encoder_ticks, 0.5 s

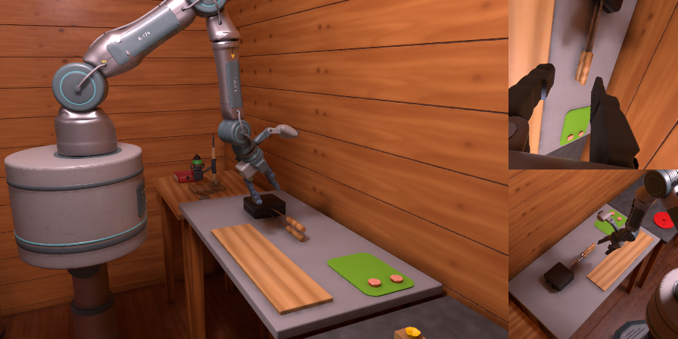R joints -2 49 126 -25 -33 105, 576 74 188, 56 25 -79, 79 14 60, 60. Torso joints 454. Base. Camera 250 -1153 568, 20 95 -24, 98 -21 0
2029,2606,3481,1760,1671,3241,60,454,0,0,2048

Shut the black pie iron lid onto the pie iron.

done
